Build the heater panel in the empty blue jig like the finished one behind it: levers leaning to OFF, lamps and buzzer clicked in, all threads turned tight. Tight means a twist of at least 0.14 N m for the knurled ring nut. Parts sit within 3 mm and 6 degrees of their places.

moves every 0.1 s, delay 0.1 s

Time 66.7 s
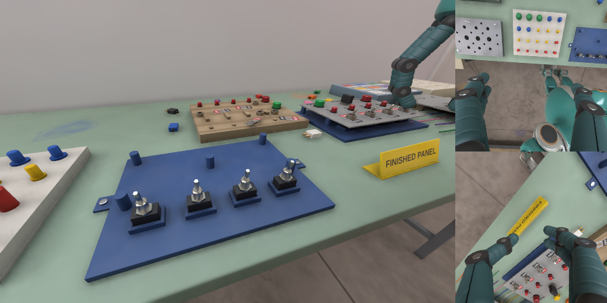C533 R579516310501600498420502560040t500471646i512528647m488528647e633443263 L410447251500600501595500530126t500575645i512426647m488426647e398408180 E482533

R536500512500546499500
R536500512500546499500
R535500512501545499500
R536500511501546499500
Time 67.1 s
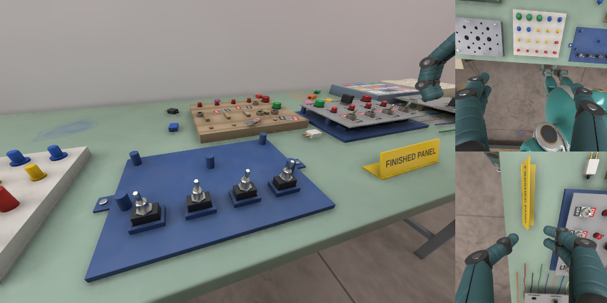C533 R595516316501600498478502597040t500471646i512528647m488528647e634441257 L410447251500600501595500530126t500575645i512426647m488426647e398408180 E482533

R536500511501546500500
R536500511501546500500
R535501511501546499500
R535501512501546499500e501502499
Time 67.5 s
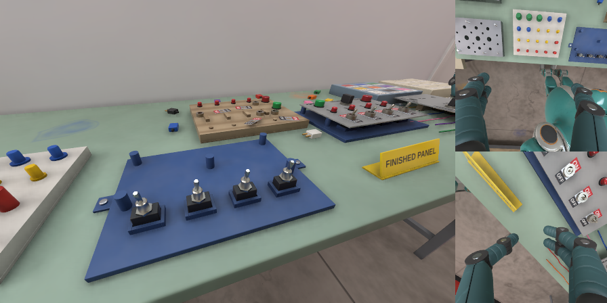C533 R610517321500600499546501589040t500471646i512528647m488528647e635439254 L410447251500600501595500530126t500575645i512426647m488426647e398408180 E482533

R536500512501546499500e501503500
R536499512501546500500e501504502
R536500511501546500500
R535500511501545499500
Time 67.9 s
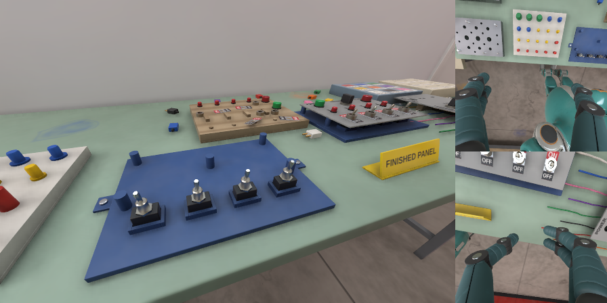C533 R626516326500600499593500537040t500471646i512528647m488528647e635441255 L410447251500600501595500530126t500575645i512426647m488426647e398408179 E482533

R535501511500546499500
R535500512500546500500
R536500512501546499500
R536500511501546499500
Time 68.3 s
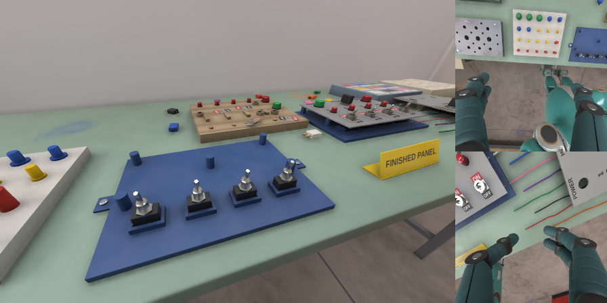C533 R642517331500600499595500469040t500471646i512528647m488528647e634443259 L410447251500600501595500530126t500575645i512426647m488426647e398408179 E482533

R536500511501546500500
R535500511500546500500
R531500511500541499500
R527500509500535499500
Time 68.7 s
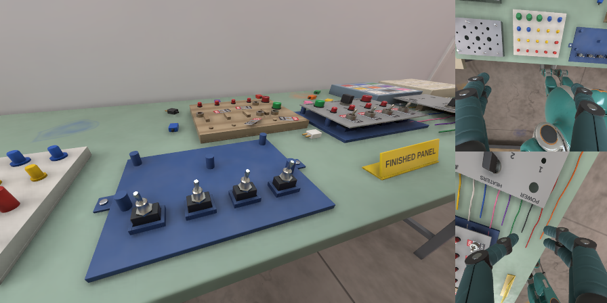C533 R657517336499600499554500416040t500471646i512528647m488528647e632448268 L410447251500600501595500530126t500575645i512426647m488426647e398408179 E482533

R519500506501525499500
R512500504501515499500
R506500502500507499500
R501500501500502500500
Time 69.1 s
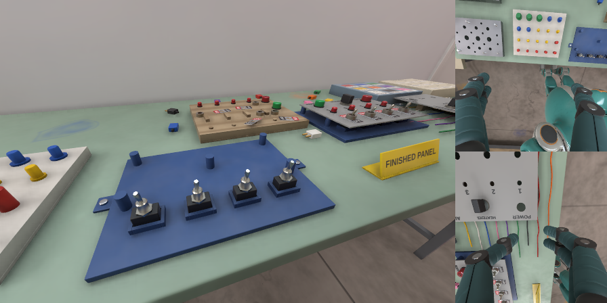C533 R663517338500600500530500405040t500471646i512528647m488528647e630451272 L410447251500600501595500530126t500575645i512426647m488426647e398408179 E482533

hold
hold
B501500500
B508496500
R500500500 B522490500
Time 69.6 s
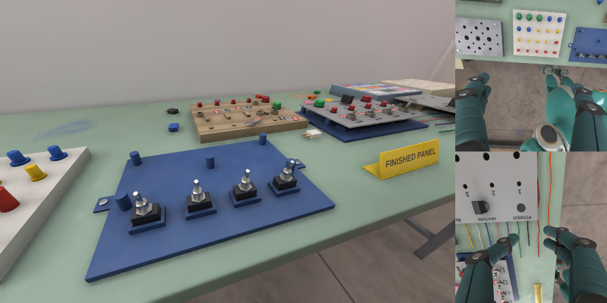C533 R663516339500600500530500405040t500471646i512528647m488528647e630451273 L410447251500600501595500530126t500575645i512426647m488426647e398408181 E482533

B535483500
B545479500
B547478500
B543480500
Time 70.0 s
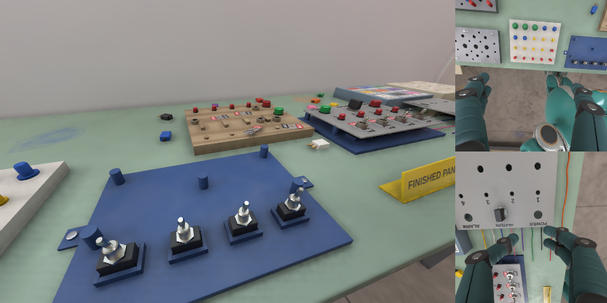C533 R664517344500600500529500404040t500471646i512528647m488528647e631451280 L411447258500600501596500529126t500575645i512426647m488426647e398408189 E482533

B532485500
B517492500
hold
hold
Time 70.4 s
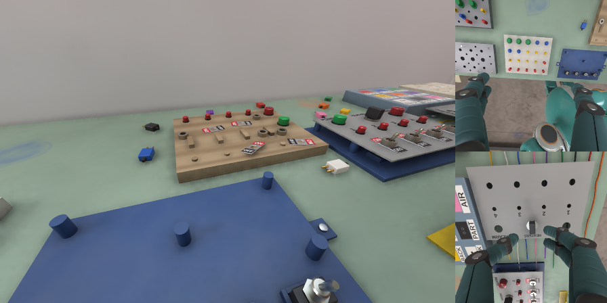C533 R663516339500600499529500404040t500471646i512528647m488528647e629451272 L410446254500600500596500529126t500575645i512426647m488426647e396407181 E482533

hold
hold
hold
hold
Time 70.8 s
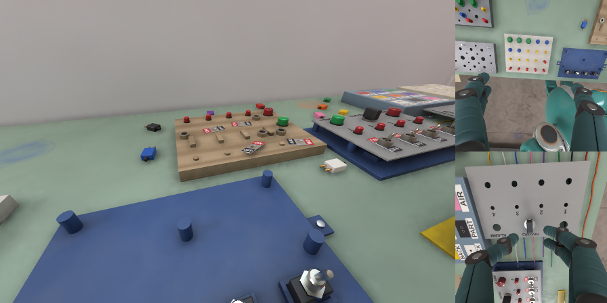C533 R662514332500600500528500404040t500471646i512528647m488528647e628448266 L408444249500600501596500528126t500575645i512426647m488426647e394405178 E482533

hold
hold
hold
hold
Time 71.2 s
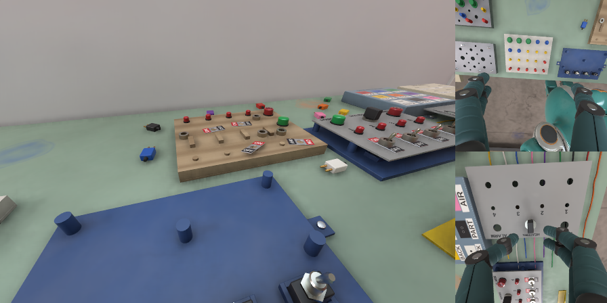C533 R662513331500600500528500404040t500471646i512528647m488528647e628448266 L408444249500600501596500528126t500575645i512426647m488426647e394405178 E482533

R500506500
R499512500
R498521500
R498527500
